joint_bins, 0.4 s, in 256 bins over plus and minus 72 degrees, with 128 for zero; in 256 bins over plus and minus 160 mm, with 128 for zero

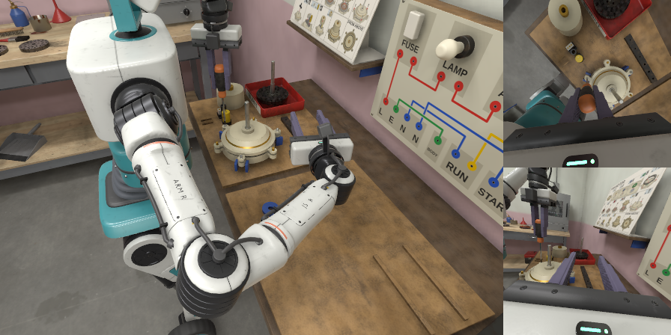R joints 19 81 -33 113 -9 45 -100, 426 -175 208, 28 96 -6, 96 -28 1, 56. L joints 148 25 -115 126 137 -68 138, 277 80 209, 0 0 -100, 85 -52 0, 29. Torso joints 361. Base. Camera 68 -761 649, 25 70 -67, 94 -35 -2

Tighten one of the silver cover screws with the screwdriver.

128 128 128 128 128 128 128 111 127 128 128 129 126 129 127 0 128 128 128 128
